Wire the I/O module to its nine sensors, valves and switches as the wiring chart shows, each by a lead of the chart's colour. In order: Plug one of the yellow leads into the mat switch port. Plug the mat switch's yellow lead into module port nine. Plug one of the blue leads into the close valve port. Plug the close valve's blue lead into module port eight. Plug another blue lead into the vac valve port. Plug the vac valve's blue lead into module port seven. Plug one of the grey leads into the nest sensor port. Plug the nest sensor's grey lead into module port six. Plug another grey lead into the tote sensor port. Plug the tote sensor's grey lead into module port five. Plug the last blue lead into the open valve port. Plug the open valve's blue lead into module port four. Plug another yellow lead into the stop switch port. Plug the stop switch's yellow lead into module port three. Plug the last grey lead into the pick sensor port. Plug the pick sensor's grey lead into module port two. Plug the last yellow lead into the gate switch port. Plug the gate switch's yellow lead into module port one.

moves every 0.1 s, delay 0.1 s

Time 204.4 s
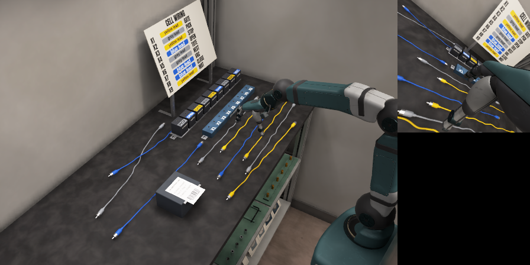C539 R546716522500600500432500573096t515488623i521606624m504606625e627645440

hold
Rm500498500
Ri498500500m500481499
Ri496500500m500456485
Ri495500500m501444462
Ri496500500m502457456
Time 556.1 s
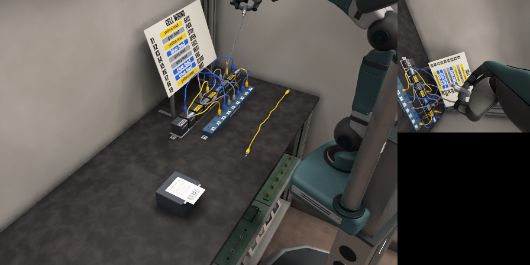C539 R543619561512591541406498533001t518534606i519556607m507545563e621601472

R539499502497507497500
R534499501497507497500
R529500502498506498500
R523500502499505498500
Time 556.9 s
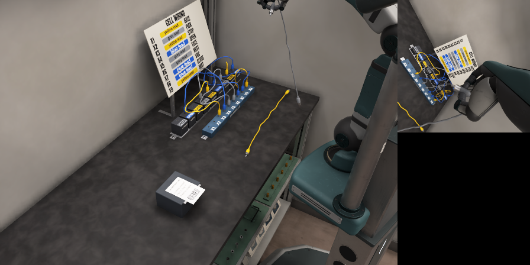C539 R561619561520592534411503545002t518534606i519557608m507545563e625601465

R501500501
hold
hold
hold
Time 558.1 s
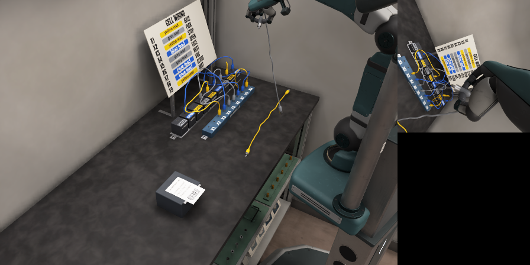C539 R550639570518589543407502536002t519534606i518557608m507545562e622601471

R466552522507492500500t501512494i503486492
R464552519507492500500t501514493i503485491
R461552515508491500500t501516491i503484490
R458551506510488500500
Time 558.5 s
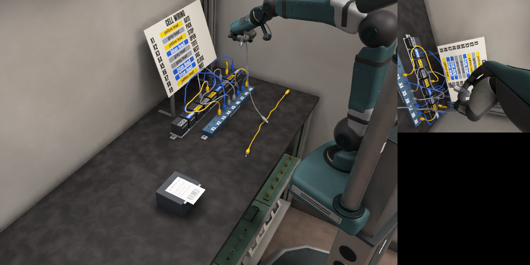C539 R535661579513584553403500524002t518534606i519556607m507545563e613601481

R456550497511486500500i503484490
R454547488511485500500
R452545482512485501500
R452544479512484501500
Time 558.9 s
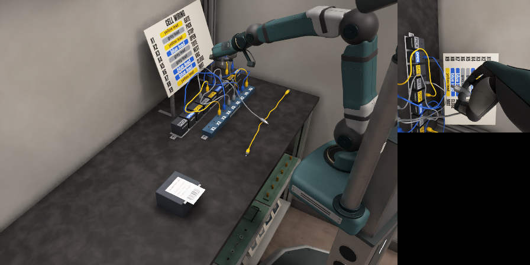C539 R516681577501574567400498503001t518534606i519556607m507545563e603604489

R452544478512484501500
R452544478513485501500
R452544479513486502500
R452544479512487502500
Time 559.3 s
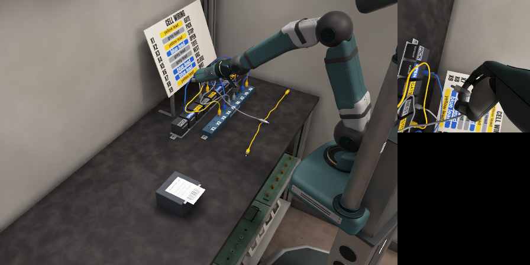C539 R496699569484560578402498482001t518534606i519556607m507545563e588610496

R454543480512488502500
R460541484510490502500
R466539490508492502500
R475535496506495501500
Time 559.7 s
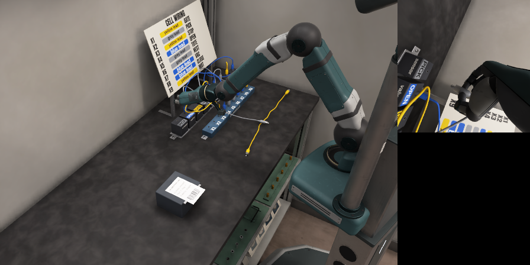C539 R479716564472548583405500468001t518534606i519556607m507545563e571622502

R484532502
R490529506501500501500
R494526508t502514493i503486491
R497516505t501510495i502489494m500500499
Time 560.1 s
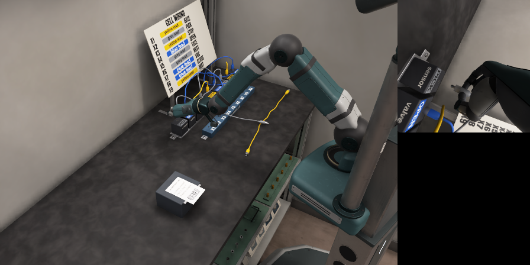C539 R474729566470546584406500467002t518534606i519556607m507545563e563632507

Rt501506497i501493496
R500499500
hold
Rm500500501
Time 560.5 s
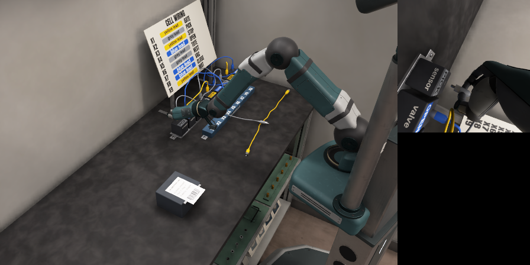C539 R474730567470546584406500467002t518534606i518557608m507545562e562633507

hold
R499502501
R497508503500500500500
R497511503
